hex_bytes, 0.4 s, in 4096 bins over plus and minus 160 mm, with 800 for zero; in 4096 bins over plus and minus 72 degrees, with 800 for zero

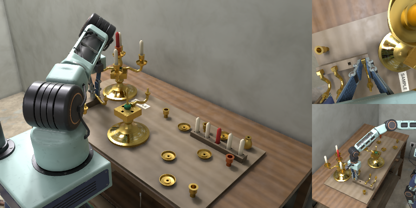R -270 745 1337, -4 100 5, 70 -1 72, 15. Base. Camera 1613, 1 51 86, 100 -1 0

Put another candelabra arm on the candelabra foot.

8007FF6BA7FF800814F47800800800
